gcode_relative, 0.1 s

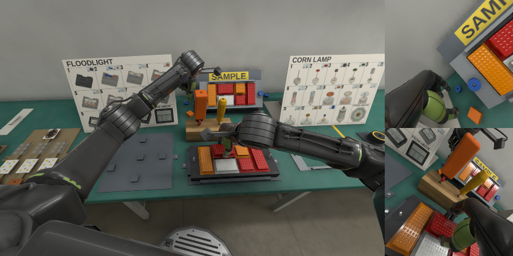R 412 -31 76, -4 1 -100, 97 26 -4, 39, tips 15 19 125, 24 73 125, 7 73 125, -10 43 56, -22 41 51. L 666 158 89, -6 11 -99, -95 -30 2, 25, tips 15 -19 125, 15 -75 126, 6 -43 74, -10 -40 66, -21 -39 60. Base. Head 12 48. Camera 101 16 509, 65 14 -75, 21 -98 0

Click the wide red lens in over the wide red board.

T1 G91 G1 X0.5 Y-0.3 Z-0.2 A0.0 B0.0 C0.0 S24.0
T2 G91 G1 X12.7 Y6.1 Z-12.2 A0.6 B-0.3 C1.8 S25.2
